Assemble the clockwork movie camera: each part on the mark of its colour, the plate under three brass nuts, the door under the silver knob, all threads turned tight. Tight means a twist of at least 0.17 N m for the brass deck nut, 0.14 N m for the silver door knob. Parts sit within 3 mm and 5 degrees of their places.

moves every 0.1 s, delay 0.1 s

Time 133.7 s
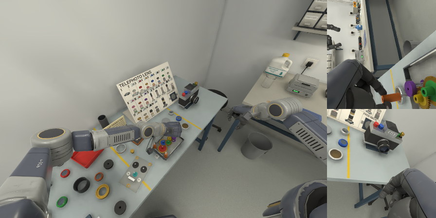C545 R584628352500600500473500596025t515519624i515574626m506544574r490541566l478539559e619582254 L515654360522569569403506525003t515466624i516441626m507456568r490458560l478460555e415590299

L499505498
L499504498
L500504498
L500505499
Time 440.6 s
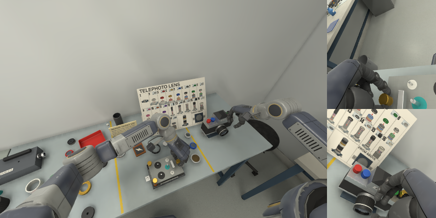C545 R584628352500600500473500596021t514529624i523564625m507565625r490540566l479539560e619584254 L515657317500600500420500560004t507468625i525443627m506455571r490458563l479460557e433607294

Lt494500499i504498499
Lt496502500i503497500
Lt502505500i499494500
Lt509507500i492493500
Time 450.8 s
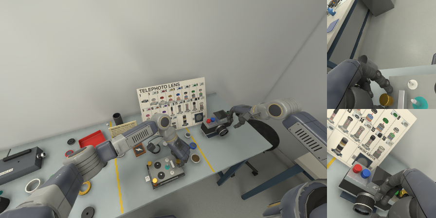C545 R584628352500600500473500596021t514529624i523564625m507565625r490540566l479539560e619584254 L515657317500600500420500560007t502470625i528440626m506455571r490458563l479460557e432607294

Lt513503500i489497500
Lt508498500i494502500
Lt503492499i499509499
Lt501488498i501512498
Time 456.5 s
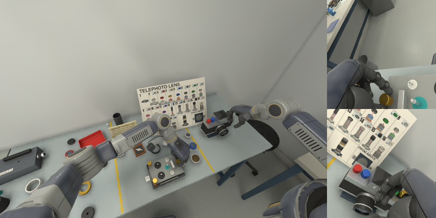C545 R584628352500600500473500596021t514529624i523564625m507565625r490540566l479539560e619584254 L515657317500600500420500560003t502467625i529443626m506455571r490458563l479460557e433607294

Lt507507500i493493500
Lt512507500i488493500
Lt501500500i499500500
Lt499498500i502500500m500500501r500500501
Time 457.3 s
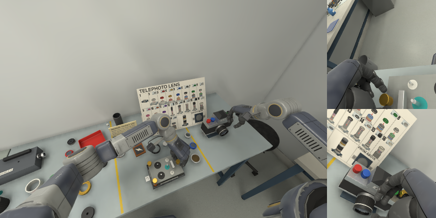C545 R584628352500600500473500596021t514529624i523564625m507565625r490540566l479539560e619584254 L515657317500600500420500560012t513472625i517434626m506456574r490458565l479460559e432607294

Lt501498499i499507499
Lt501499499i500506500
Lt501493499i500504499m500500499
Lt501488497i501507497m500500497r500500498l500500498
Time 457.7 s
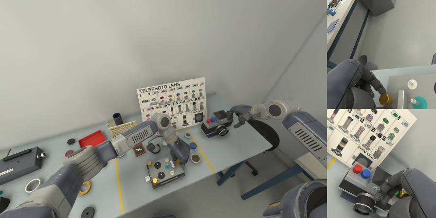C545 R584628352500600500473500596021t514529624i523564625m507565625r490540566l479539560e619584254 L515657317500600500420500560009t514471625i515439626m506457575r490459566l479461560e433607294

Lt501487497r500500497
Lm500500497l501500497
Li501507498m500500497r499500497
Lm500500497r499500497l501499498
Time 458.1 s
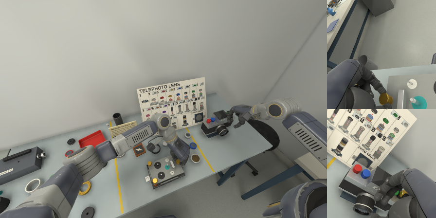C545 R584628352500600500473500596021t514529624i523564625m507565625r490540566l479539560e619584254 L515657317500600500420500560007t514469625i515438625m507456571r491459563l479461557e433607294

Lm500500497l500500498
Lm500500497r500500497l500500498
hold
Lm500500497r500499497l500499498
hold
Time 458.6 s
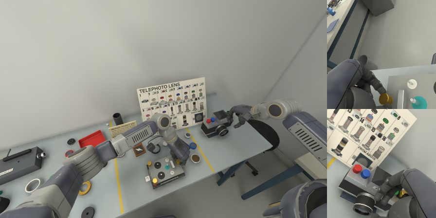C545 R584628352500600500473500596021t514529624i523564625m507565625r490540566l479539560e619584254 L515657317500600500420500560007t514469625i515438625m507456567r490460559l479460554e433607294

hold
Lm500499498r500499499l500499499
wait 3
Lt501495499i501505499m500500501r500500501l500500501
Lt500503500i500497500m500500502r500501502
Lt500505500i500495500m500500503r500501503l500501502
Lm500500503l501501502
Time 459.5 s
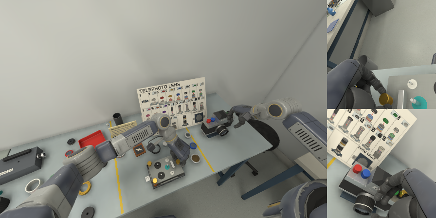C545 R584628352500600500473500596021t514529624i523564625m507565625r490540566l479539560e619584254 L515657317500600500420500560010t514471625i516437625m507455565r490459558l478459553e433607294

Lt501502500i499497500m500500503r500500502l501501502
Lr500500502
Lt501499500i499501500m500500502l500500502
Lt501496500i500504500
Lt501491499i501509499r500500501
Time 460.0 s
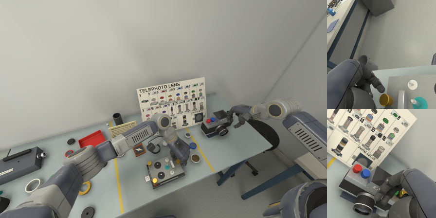C545 R584628352500600500473500596021t514529624i523564625m507565625r490540566l479539560e619584254 L515657317500600500420500560015t515474625i515433625m507456568r490459561l478460556e433607294

Lt501488498i502512498m500500501
Lt498489498i502511498r500500501
hold
Lt497489497i502509497
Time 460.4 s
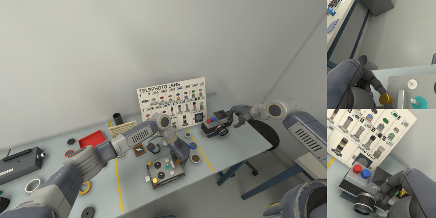C545 R584628352500600500473500596021t514529624i523564625m507565625r490540566l479539560e619584254 L515657317500600500420500560008t514470625i516439625m507456570r490459562l478460557e433607294

Li503509497m500500501
Lt496488498i504510497l500500501
Lt496487498i504511497
Lt497486498i504511497
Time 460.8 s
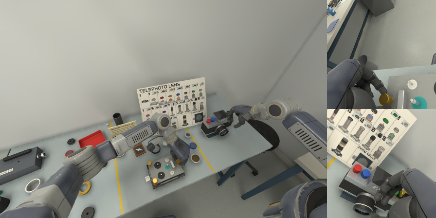C545 R584628352500600500473500596021t514529624i523564625m507565625r490540566l479539560e619584254 L515657317500600500420500560007t510469625i519440625m507456571r490459563l478460557e433607294

Lt499486498i503511497
Lt500486498i501511497r500500501
Lt496496499i503502500
Lt495499499i504499500
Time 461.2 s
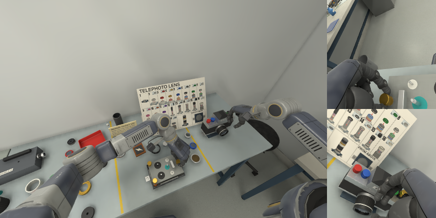C545 R584628352500600500473500596021t514529624i523564625m507565625r490540566l479539560e619584254 L515657317500600500420500560001t504466625i526443625m507456571r490459563l478460558e433607294

Lt495501500i505498500
Lt499503500i501496500
L499500499t506506500i495493500
Lt512507500i488492500
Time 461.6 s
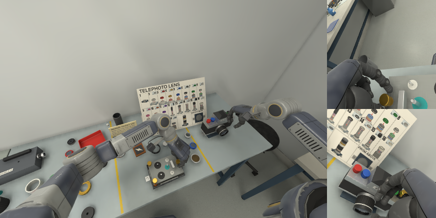C545 R584628352500600500473500596021t514529624i523564625m507565625r490540566l479539560e619584254 L515657317500600500420500560004t500467625i529440625m507456571r490459564l478460558e433607294

Lt514506500i487494500
Lt510501499i491500499
Lt505495499i497506499
Lt502489498i501511498
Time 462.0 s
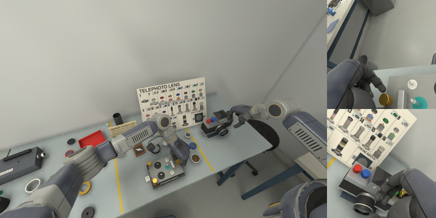C545 R584628352500600500473500596021t514529624i523564625m507565625r490540566l479539560e619584254 L515657317500600500420500560012t515472625i515435625m507456571r490459564l478460558e433607294

Lt501488498i501511498
Lt498490498i501510498
Lt498490498i502509498
Lt497489497i503510497
Lt496488497i504510497
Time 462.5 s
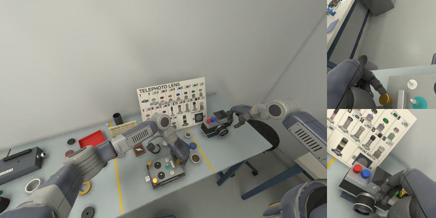C545 R584628352500600500473500596021t514529624i523564625m507565625r490540566l479539560e619584254 L515657317500600500420500560008t514470625i516439625m507456571r490459564l478460558e433607294

Lt495487498i504510497
Lt495486498i504511497
Lt496486498i503511497
Lt498485497i502511497
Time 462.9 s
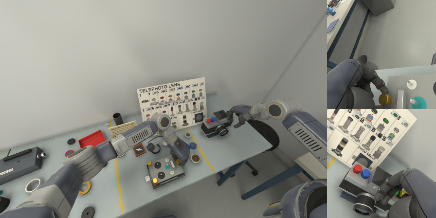C545 R584628352500600500473500596021t514529624i523564625m507565625r490540566l479539560e619584254 L515657317500600500420500560005t509469626i523441625m507456571r490459564l478460558e433607294

Li500511497
Lt495497499i504501500
Lt493499499i505498500
Lt495501499i503496500
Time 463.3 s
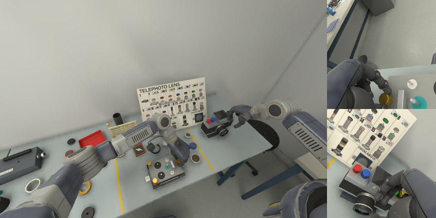C545 R584628352500600500473500596021t514529624i523564625m507565625r490540566l479539560e619584254 L515657317500600500420500560001t502466625i528444625m507456571r490459564l478460558e433607294

Lt502505500i497493500
Lt510508500i490492500
Lt514507500i486493500
Lt512503500i489498500
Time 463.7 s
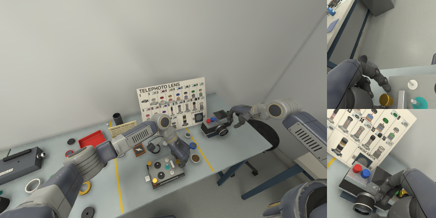C545 R584628352500600500473500596021t514529624i523564625m507565625r490540566l479539560e619584254 L515657317500600500420500560010t506471625i523436625m507456571r490459564l478460558e432607294

Lt507497499i495504499
Lt503491499i500510499
Lt501488498i501512498
Lt499489498i502510498
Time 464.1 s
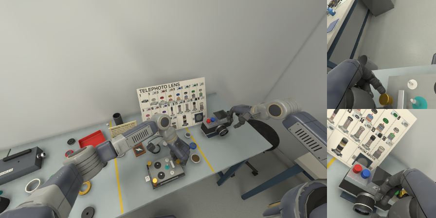C545 R584628352500600500473500596021t514529624i523564625m507565625r490540566l479539560e619584254 L515657317500600500420500560009t515470625i515438625m507456571r490459564l478460558e433607294

Lt498490498
Lt498489497i503509497
Lt497489498i503510497
Lt496488498i504510497
Lt496487498i504511497
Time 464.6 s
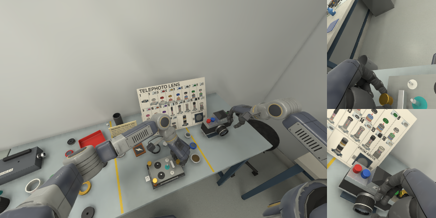C545 R584628352500600500473500596021t514529624i523564625m507565625r490540566l479539560e619584254 L515657317500600500420500560007t512470625i519439625m507456571r490459564l478460558e433607294

Lt497486498i504511497
Lt497485498i502511497
Li501511497
Lt499489498i500507498
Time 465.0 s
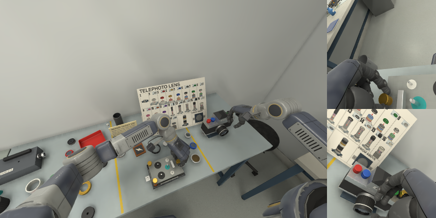C545 R584628352500600500473500596021t514529624i523564625m507565625r490540566l479539560e619584254 L515657317500600500420500560002t505467626i525443625m507456571r490459564l478460558e433607294

Lt498495499i502502499
Lt494499499i504498500
Lt494500499i503497500
Lt500504499i499494500
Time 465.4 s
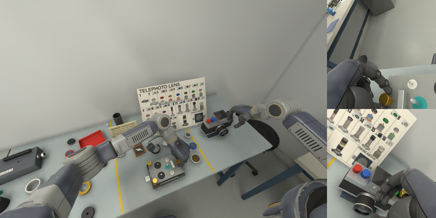C545 R584628352500600500473500596021t514529624i523564625m507565625r490540566l479539560e619584254 L515657317500600500420500560002t500466625i529443625m507456571r490459564l478460558e433607294

Lt508507500i493492501
Lt513508500i489492500
Lt501500500i499500500
Lt499499500i502501500m500500501
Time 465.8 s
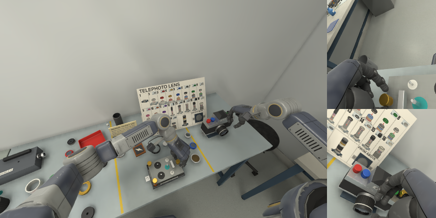C545 R584628352500600500473500596021t514529624i523564625m507565625r490540566l479539560e619584254 L515657317500600500420500560012t509472625i521435625m507456571r490459564l478460558e433607294

Lt504501500i497499501m499501503r500500502l501501502
Lt509503499i492496500m499501503
Li493497500
Rt501498500i500503500m500502500 Lt504500500i497500500m500500501r500501501
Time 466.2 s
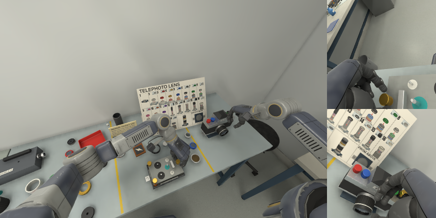C545 R584628352500600500473500596021t514529624i523564625m507565625r490540566l479539560e619584254 L515657317500600500420500560013t514473624i517433626m506457574r490459565l479461559e433607294

Rt501495500i500505500m500505500 Lt501505500i498495500
Rt500495500
Rt500497500 Lt500505500
hold
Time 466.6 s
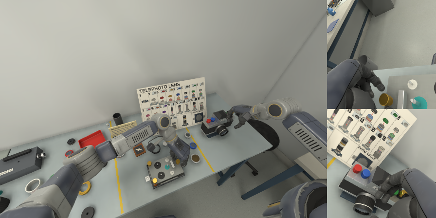C545 R584628352500600500473500596031t515524624i523569625m507570625r490540566l479539560e619584254 L515657317500600500420500560020t515478625i515428626m506456574r490460566l479461560e433607294

hold
hold
R492502495500499500500
R482505490500498500500 L499498499
R470509484500496500500 L499493499
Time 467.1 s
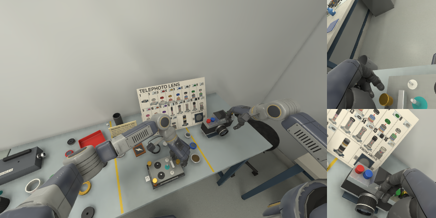C545 R580629350500600500472500596031t515524624i523569625m507570625r490540566l479539560e618585253 L515657317500600500420500560021t515478625i515428626m506456574r490460566l479461560e432607294

R459513479500495500500 L499486499
R454516476500494500500e496511500 L491482499500497500500
R453516475500494500500e496511502 L481482500500492500500
R452515475500494500500 L470483501500486500500e469503488
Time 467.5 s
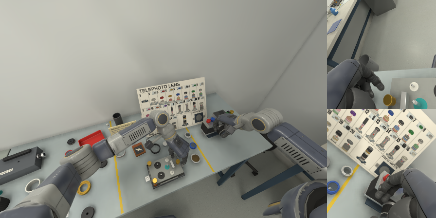C545 R561636341500600500464500593031t515524624i523569625m507570625r490540566l479539560e617590252 L511650318500600500416500555021t515478625i515428626m506456574r490460566l479461560e428607293

R452515476500494500500 L460485502500481500500e462506480
R453516476500494500500 L455486503500479500500e461509474
R454516475500494500500 L454488503500479500500e465510471
R454516475500494499500 L454489504500478500500
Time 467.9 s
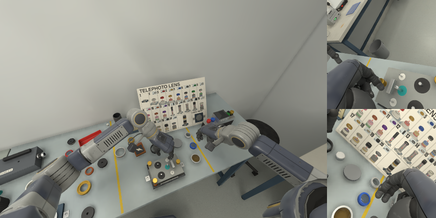C545 R544642332500600500456500590031t515524624i523569625m507570625r490540566l479539560e614596255 L496645319500600500405500531021t515478625i515428626m506456574r490460566l479461560e415609286

R454516476500494500500 L454490504500478500500
R456515478500494500500 L454491503499479501500
R461513479500495500500 L454491503499479501500
R468511483500496500500 L454491504500478500500e483504469
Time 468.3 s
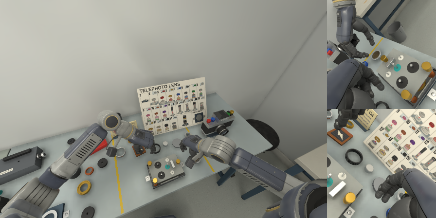C545 R522650321500600500448500585031t515524624i523569625m507570625r490540566l479539560e605608261 L473640322500600500400500493021t515478625i515428626m506456574r490460566l479461560e402615267

R476508487500497500500 L454492504500478500500
R486505492500498500500 L455492503500479501500
R495502496 L455492503500479501500
L455492504500478500500
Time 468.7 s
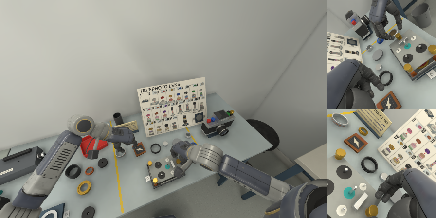C545 R515652318500600500445500584031t515524624i523569625m507570625r490540566l479539560e601612263 L453637324500600500408500461021t515478625i515428626m506456574r490460566l479461560e397617254

L455492504500478500500e494500478
L454493503500479501500
L454493504500479501500
L455493504500478500500
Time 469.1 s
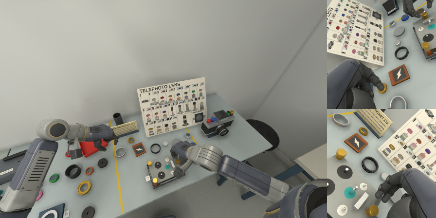C545 R515652318500600500445500584031t515524624i523569625m507570625r490540566l479539560e601612263 L435634326500600501423500436021t515478625i515428626m506456574r490460566l479461560e395617246

L455493504500478500500
L455493503500478500500e494496490
L454493503500478501500
L454493504500479501500
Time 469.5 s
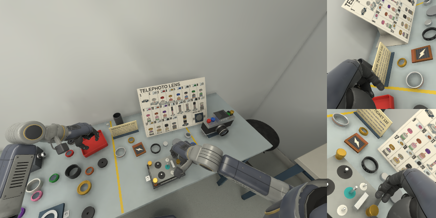C545 R515652318500600500445500584031t515524624i523569625m507570625r490540566l479539560e601612263 L412631328500600500453500412021t515478625i515428626m506456574r490460566l479461560e393617239

L455493504500479500500
L458494503500479500500
L462494503500481501500
L469495502500485501500
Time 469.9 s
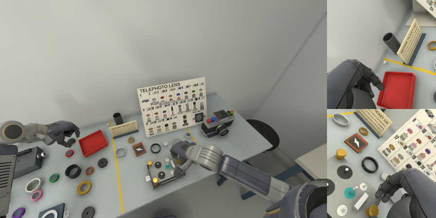C545 R515652318500600500445500584031t515524624i523569625m507570625r490540566l479539560e601612263 L395628330501600500479500402021t515478625i515428626m506456574r490460566l479461560e392615238

L477496501500489500500e494494500
L487497500500493500500
L495499500
hold
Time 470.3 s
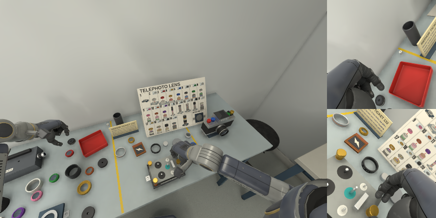C545 R515652318500600500445500584031t515524624i523569625m507570625r490540566l479539560e601612263 L386627331501600500494500400021t515478625i515428626m506456574r490460566l479461560e390613238

hold
hold
hold
R501500499 L502499498
R503500499 L503499498
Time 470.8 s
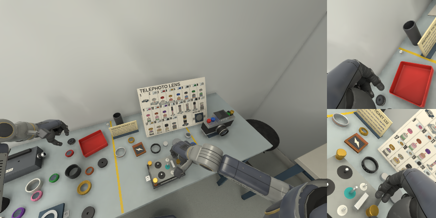C545 R515652318500600500445500584031t515524624i523569625m507570625r490540566l479539560e601612263 L386627331500600500494500400021t515478625i515428626m506456574r490460566l479461560e390613238

hold
hold
hold
R500504499
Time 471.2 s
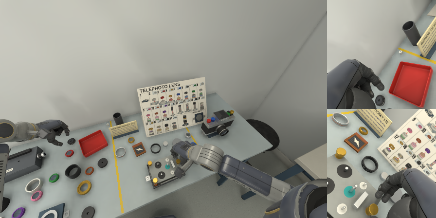C545 R516652318500600500445500584031t515524624i523569625m507570625r490540566l479539560e601612263 L387627331500600500494500400021t515478625i515428626m506456574r490460566l479461560e390614238

R501508499
R501510500
R500509499
R500505499
